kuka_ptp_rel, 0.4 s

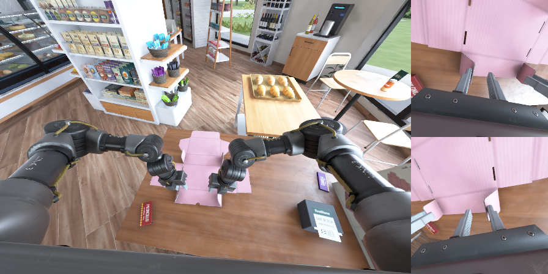R joints 76 14 -108 110 -58 -21 1, 388 -27 83, 1 26 -96, -2 -96 -26, 36. L joints 73 32 -105 117 -59 -21 -15, 394 137 83, 0 -26 -97, -3 -96 26, 36. Torso joints 839. Base. Camera 129 5 735, 68 4 -73, 6 -100 0

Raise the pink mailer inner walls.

R: PTP_REL {A1 1.60, A2 0.03, A3 0.24, A4 1.47, A5 -2.23, A6 1.03, A7 2.29}
L: PTP_REL {A1 1.58, A2 0.21, A3 0.06, A4 1.44, A5 -2.35, A6 0.53, A7 2.19}
